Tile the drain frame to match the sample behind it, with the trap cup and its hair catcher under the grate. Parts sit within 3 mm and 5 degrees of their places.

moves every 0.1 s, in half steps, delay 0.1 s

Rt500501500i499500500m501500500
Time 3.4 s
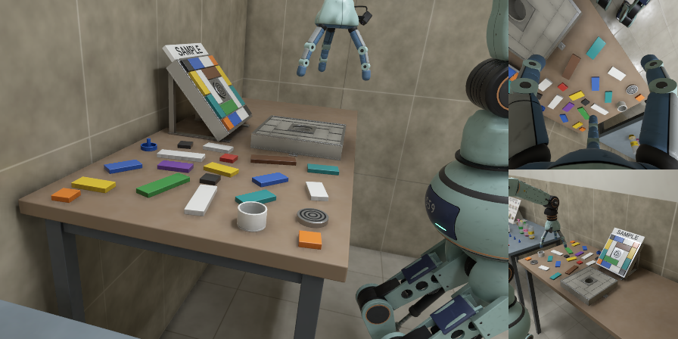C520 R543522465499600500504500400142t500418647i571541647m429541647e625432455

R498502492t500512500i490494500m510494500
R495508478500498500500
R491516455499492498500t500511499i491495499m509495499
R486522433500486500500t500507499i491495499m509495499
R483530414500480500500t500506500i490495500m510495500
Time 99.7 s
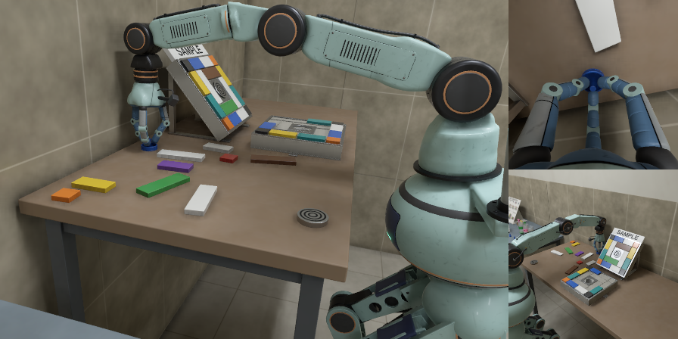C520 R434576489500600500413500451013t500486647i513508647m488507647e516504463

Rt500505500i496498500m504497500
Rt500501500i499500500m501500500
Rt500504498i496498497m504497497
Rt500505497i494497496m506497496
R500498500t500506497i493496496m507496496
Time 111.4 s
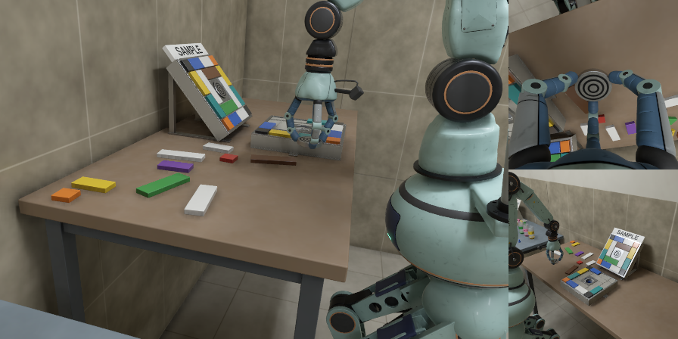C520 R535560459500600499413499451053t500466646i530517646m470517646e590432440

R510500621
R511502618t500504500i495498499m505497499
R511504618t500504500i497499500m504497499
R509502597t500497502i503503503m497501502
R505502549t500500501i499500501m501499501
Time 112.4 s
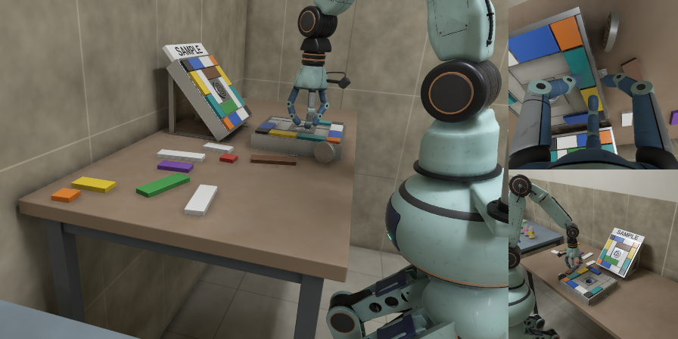C520 R539560497500600500413500451036t500473646i522513646m478513645e578435451

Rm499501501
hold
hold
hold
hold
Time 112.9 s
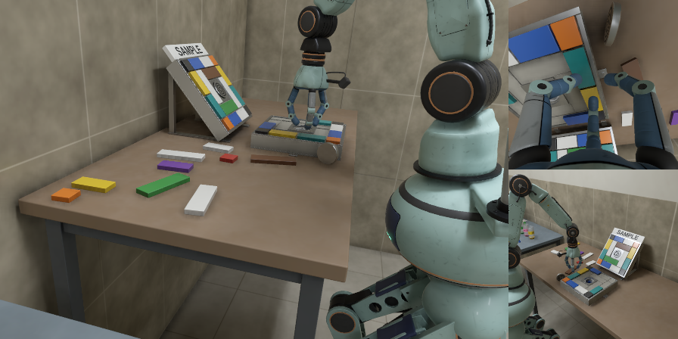C520 R539560497500600499413500451040t500472647i524514646m476514647e578435451

hold
B494500501
B483500503
B473500504
B474500504
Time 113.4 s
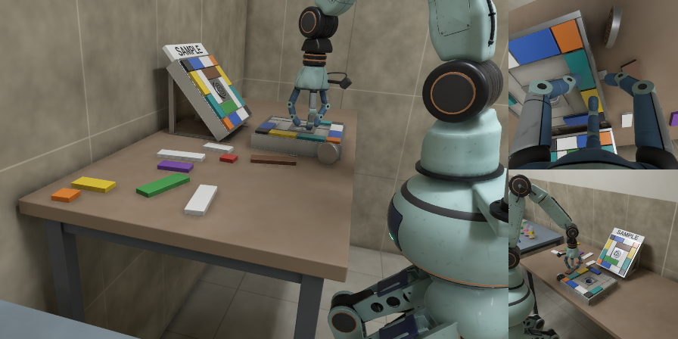C520 R542560495500600499413500450040t500472647i524514646m476514647e584435449

B485500502
hold
hold
hold
hold
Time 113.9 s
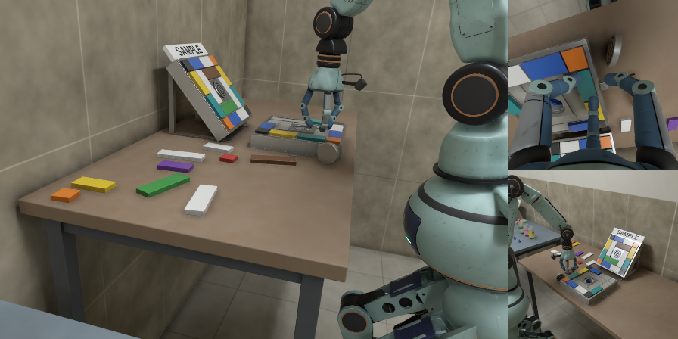C520 R547560494500600499414500450040t500472647i524514646m476514647e588435448

hold
hold
R510502502506500499500t500495500i504503500m496502500
R523504502512500501500t500488500i511506500m490506500
R530506502516500501500i510506500
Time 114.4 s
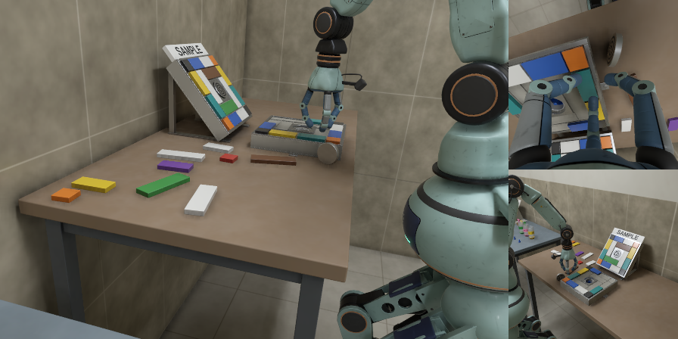C520 R548560494500600501414501450041t500471647i525514646m475514647e588435447

R534508505520500499500m493504500
R531510504520500499500
R523512502518500500500
R511518499511500499500
R500522496504500500500
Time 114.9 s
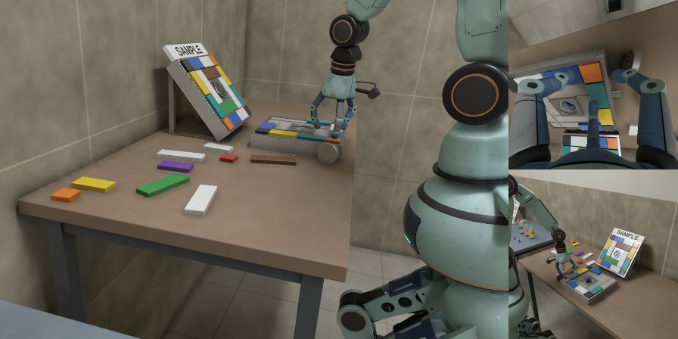C520 R556563495500598518414509450063t500460647i535520646m466520647e593434443

R494518492
R492510488
R491504487
R488500486
R488500486
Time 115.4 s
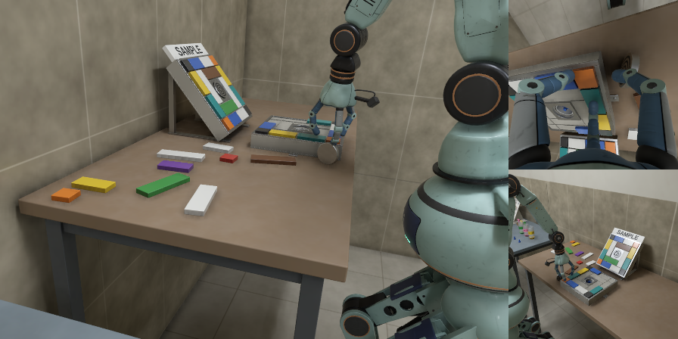C520 R555567493500598520413510451063t500460647i535520646m466520647e590434445

R488500486
R488498486
R488496486
R489492479496500500500
R488488468488500499500
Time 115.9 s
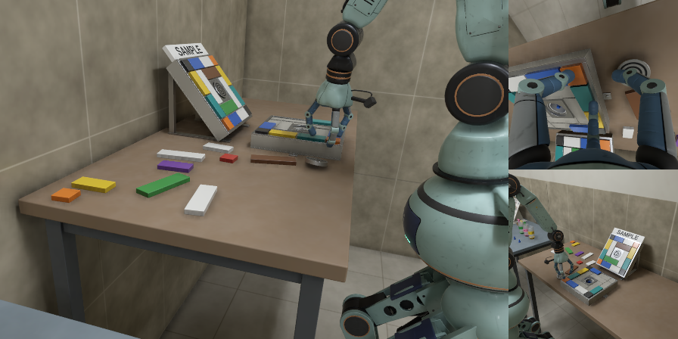C520 R552566489500598520414510451063t500460647i535520646m466520647e590434443

R485492454482500500500
R483498444478500500500
R484504450478500500500
R488508459482500500500
R494506479
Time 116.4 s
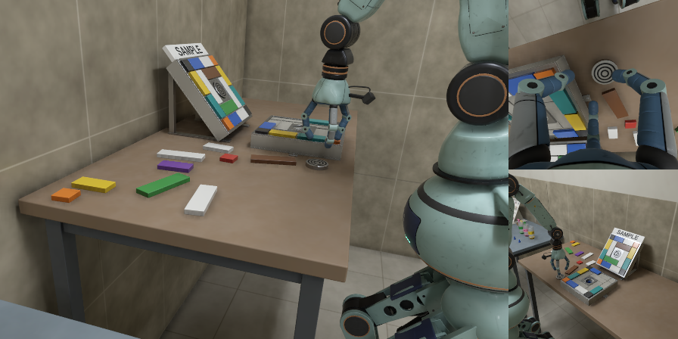C520 R548565476500600505413503450064t500460647i535520646m466520647e591434442

R498502492
R499500498498500501500
hold
hold
R492516502
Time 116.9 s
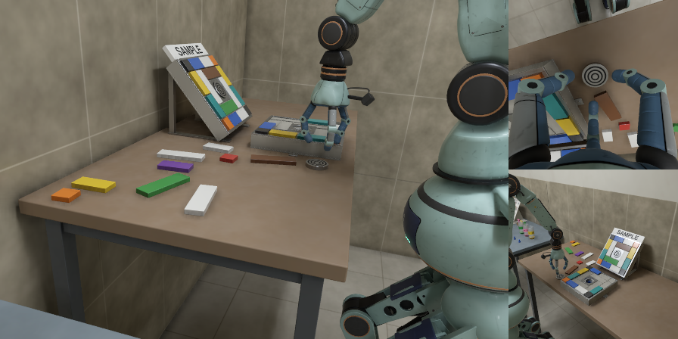C520 R547566473500600500414500450064t500460647i535520646m466520647e590434443

R484532504500502500500
R486546503
R492554502
R498550501
R500538500
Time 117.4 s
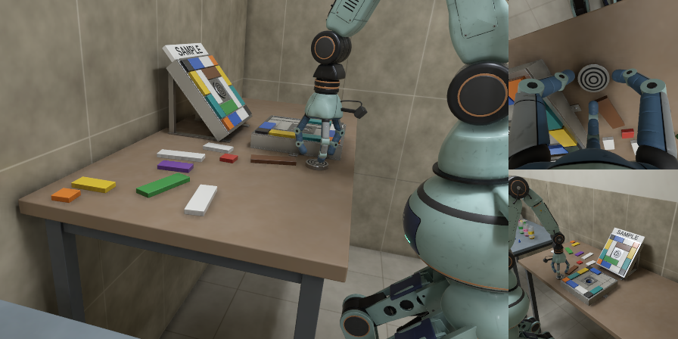C520 R544575474500600500413500451064t500460647i535520646m466520647e581438448

R502520499
hold
hold
hold
Rt500506500i495497500m505497500
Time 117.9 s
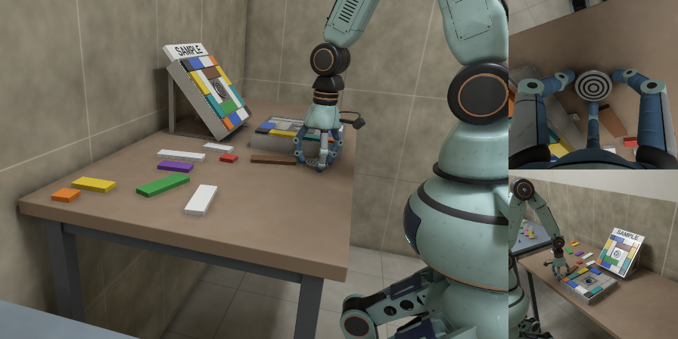C520 R544580474500600500413500451064t500460647i534520646m466520647e577440451

Rt500504500i498499500m502499500
Rt500505499i494497499m506496499
Rt500507498i491495498m510494498
R500500500
R500486500i492495498
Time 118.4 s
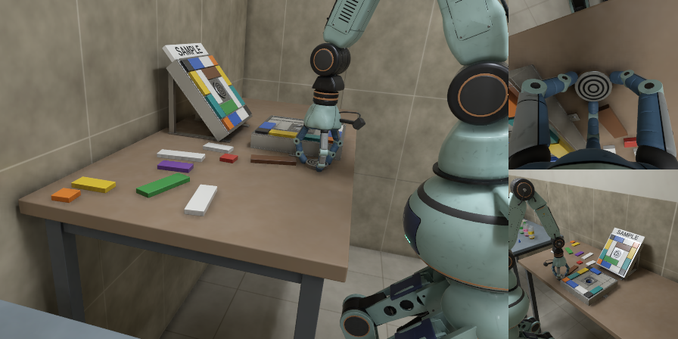C520 R544580474500600500413500451053t500466646i530518646m470517646e577440451

R499468503t500506499i492495498
R499444512
R498428528
R497430560
R495442592
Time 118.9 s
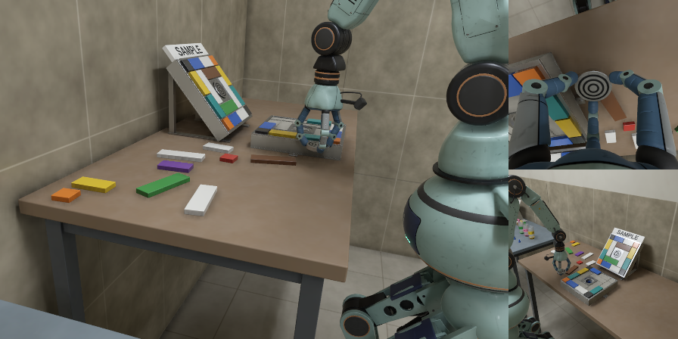C520 R544565481500600500413500450053t500466646i530518646m470517646e587435446

R492464612
R493486618
R493498623
R495504622
R495508608
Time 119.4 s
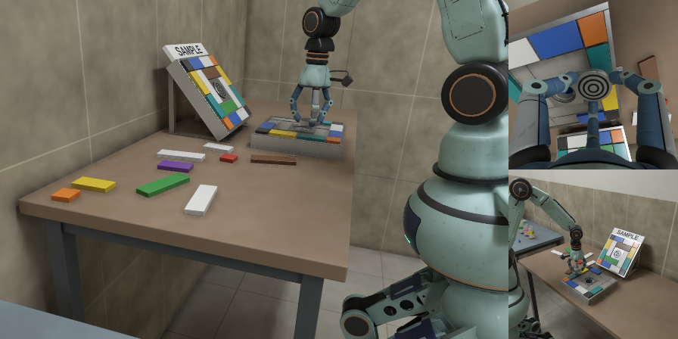C520 R542560513500600499413500450053t500466646i530518646m470517646e580441460

R495512588i493494498
R497518560
R497520533
R498514514
hold
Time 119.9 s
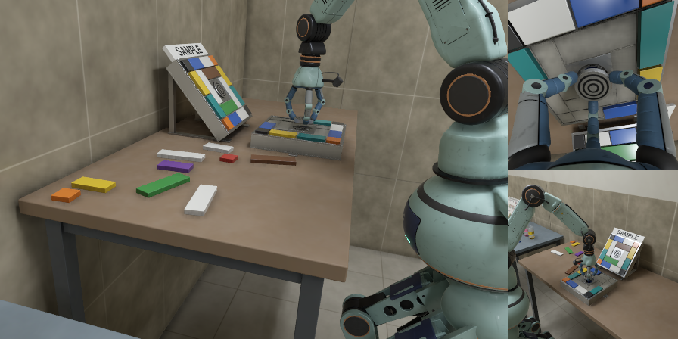C520 R541564527500600500413500450053t500466646i531517646m470517646e576446469

hold
hold
hold
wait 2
R500508500
R497516499
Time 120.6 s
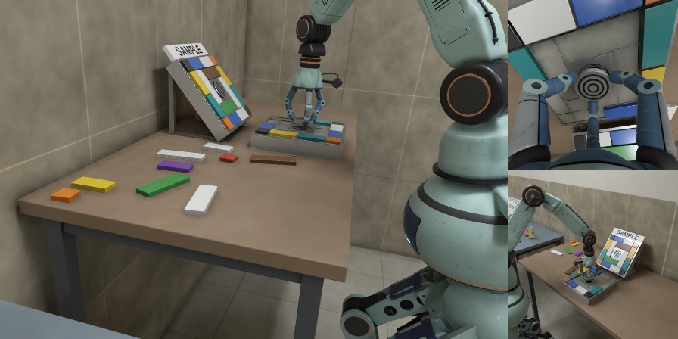C520 R541564527500600500413500450053t500466646i531517646m470517646e576446470

R497518499
R500514500
R502508499
hold
R500500500
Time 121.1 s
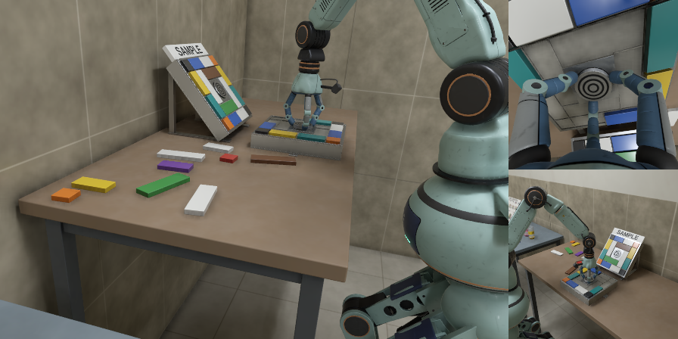C520 R541568527500600500413500451053t500466646i531517646m470517646e575448471

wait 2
R500500500t500503499i496497499m503498499
Rt500501500i499500500m501500500
Rt500498500i502501500m498501500
Rt500497500i503502500m497502500
Rt500497500
Rt500497500i501501500
Rm499501500
hold
R500494500
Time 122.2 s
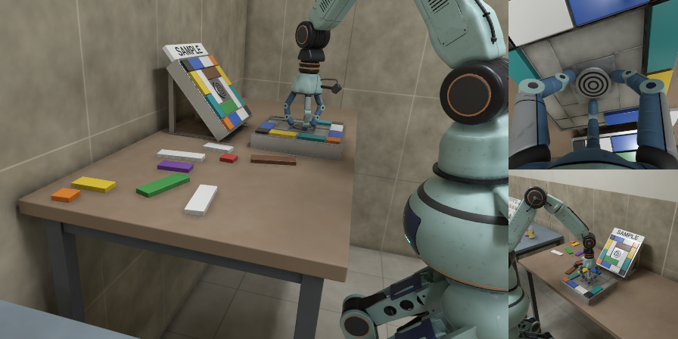C520 R541568527500600500413500451061t500461647i533519646m467519646e575448471

R500484500
R495470494
R482460482
R468456467
R455458451
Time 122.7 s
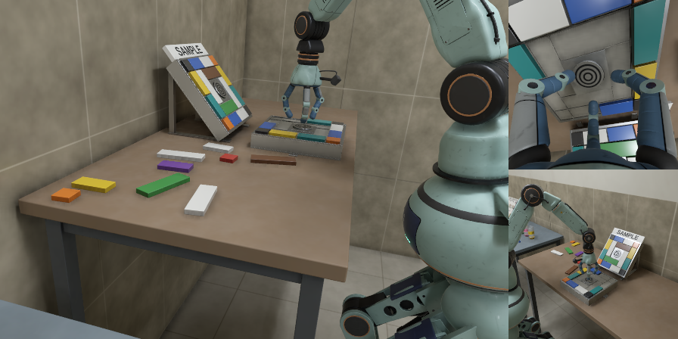C520 R538561524500600500413500451061t500461647i533519646m467519646e576445468

R450464447
R455472451
R465480462
R476486474498500501500
R486494485
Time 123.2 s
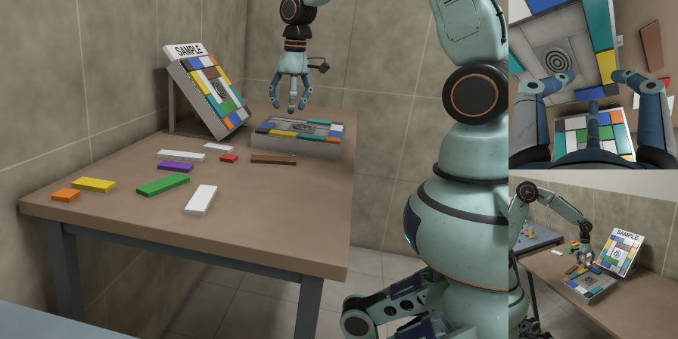C520 R527553511500600501413500451061t500461647i533519646m467519646e577442459

R495498494
hold
hold
B501501500
B509504500
B522511500
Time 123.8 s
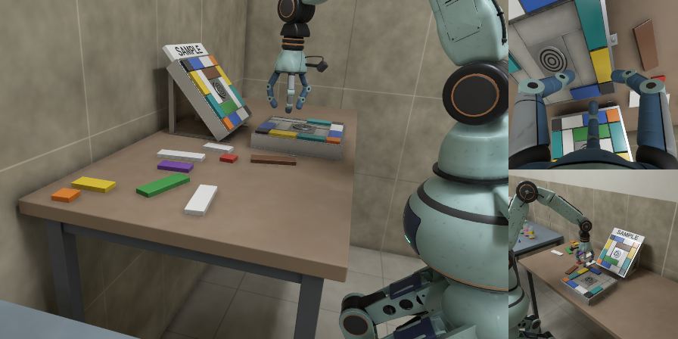C520 R526552510500600500413500451061t500461647i533519646m467519646e577442458

B535517500
B540520499
B538519499
B527514500
B511506500
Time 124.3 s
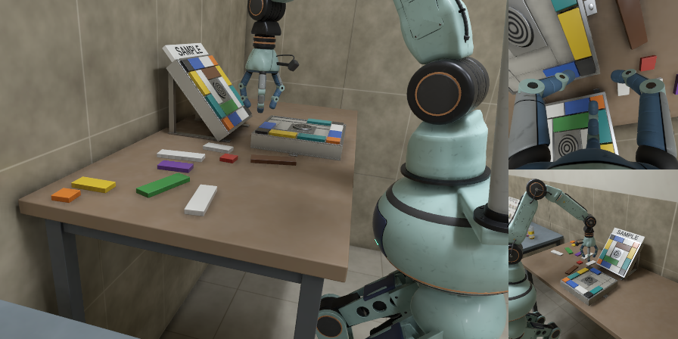C520 R505552506500600500413500451061t500461647i533519646m467519646e558442455

hold
hold
hold
hold
hold
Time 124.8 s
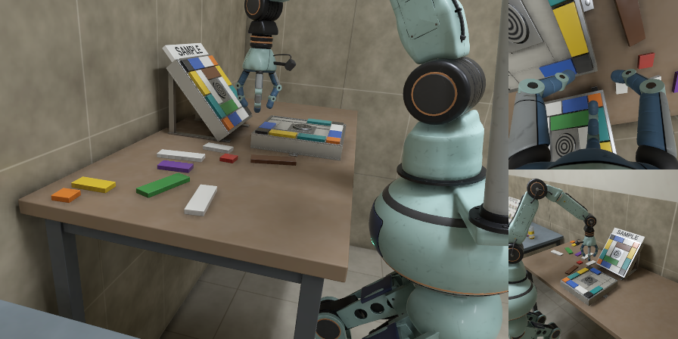C520 R505552506500600500413500451061t500461647i533519646m467519646e555442454

hold
R490500489500496500500t500504500i497498500m503498500
R476502474500492500500t500504499i496498499m504497499
R457502455500484500500t500504500i497499500m503498500
R444504439500476500500t500503500i497498500m503498500
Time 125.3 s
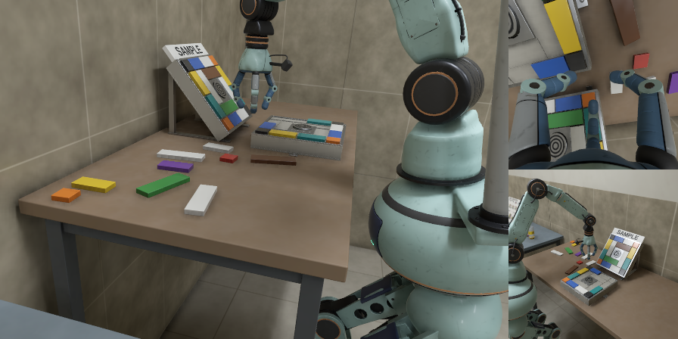C520 R501553502500600500415500447055t500464646i531518646m469518646e554442453

R429506422500464500500t500499501i501500501m499501501
R418506414500456500500t500499500i500500501m500500501
R413504409498452501500t500499500
R413504408498446501500
R415506408498444501500
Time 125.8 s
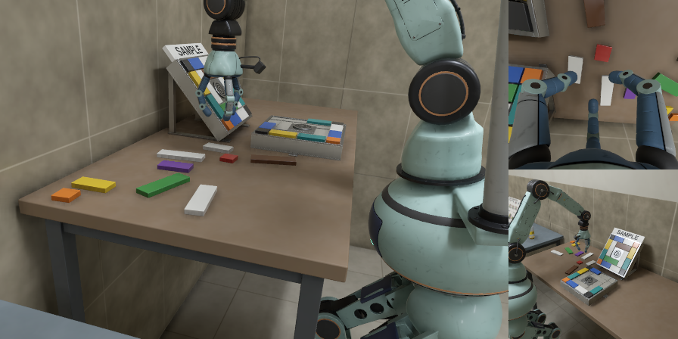C520 R478554477501600501446501416054t500464647i530517647m470517647e545445447

R414506407498440501500
R413506409499440503500
R413506409499438503500
R413506409498438501500
R414506407498438501500
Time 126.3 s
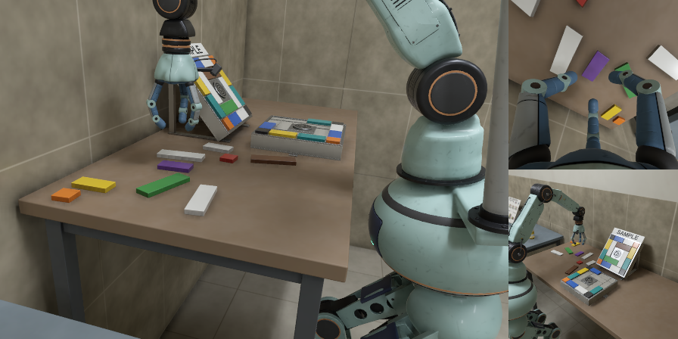C520 R457555454501600501495501400054t500464647i530517647m470517647e534452442

R414508407498440501500
R413506409498442501500
R413506409498444501500
R413508409498446501500
R413514409499450503500
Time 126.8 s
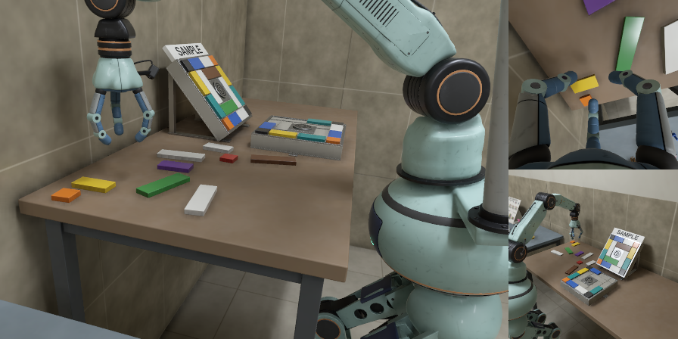C520 R433557429501600501549500413054t500464647i530517647m470517647e518467432

R417522412499454503500
R431538427498462501500
R450550449498472501500
R471548474499484503500
R488538490499494503500
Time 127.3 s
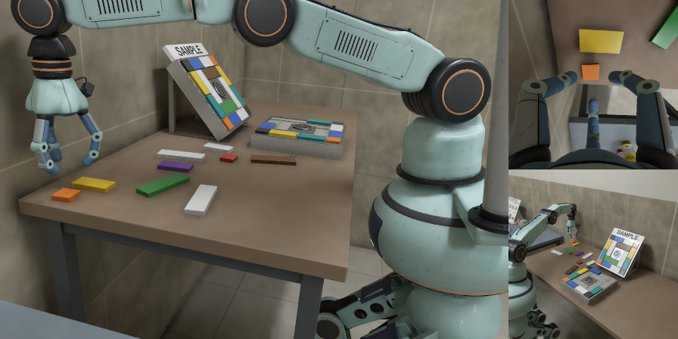C520 R415567409501600501577500436054t500464647i530517647m470517647e501501420

R497520499498498501500
R498506501
hold
hold
R499526503500502500500
R500550504500504500500
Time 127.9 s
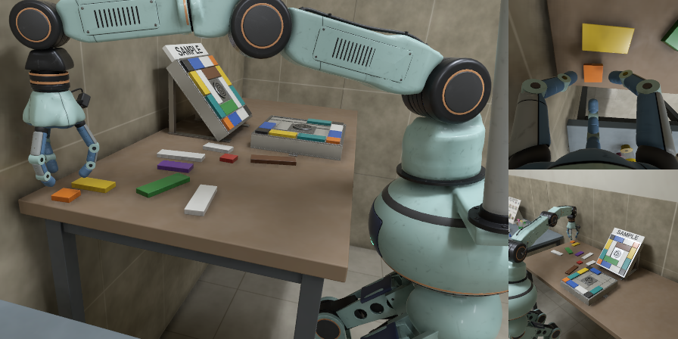C520 R415569409500600500578500437054t500464647i530517647m470517647e501503420

R502552504
R501538502
R500522500
hold
hold
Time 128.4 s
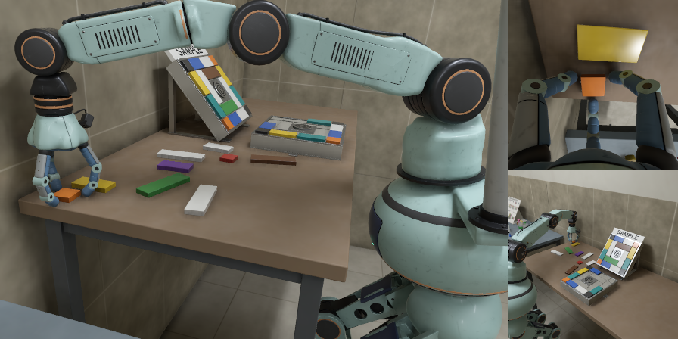C520 R415580409500600500576500436054t500464647i530517647m470517647e500506420

Rt500512500i489494500m511494500
hold
Rt500512500i489494500m511494500
Rt500501499i498499499m508496499
Rt500506497i492494496m505497497
